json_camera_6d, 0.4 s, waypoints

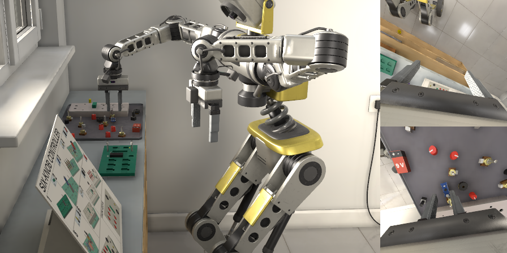R -286 -71 2164, -1 95 33, -100 1 -6, 31. L 36 8 1458, -1 94 33, 34 31 -89, 110. Base. Camera 710, 1 -94 -33
{"right": {"position": [-0.286, -0.071, 2.164], "rotation": [0.063, 0.326, -0.943, -0.998, 0.014, -0.062], "gripper": 0.031}, "left": {"position": [0.036, 0.008, 1.458], "rotation": [0.939, -0.104, 0.328, 0.344, 0.312, -0.886], "gripper": 0.110}, "base": [0.000, 0.000, 0.000]}

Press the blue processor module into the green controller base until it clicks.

{"right": {"position": [-0.292, -0.072, 2.165], "rotation": [0.136, 0.326, -0.936, -0.991, 0.036, -0.132], "gripper": 0.031}, "left": {"position": [0.036, 0.008, 1.458], "rotation": [0.939, -0.104, 0.328, 0.344, 0.312, -0.885], "gripper": 0.110}, "base": [0.000, 0.000, 0.000]}
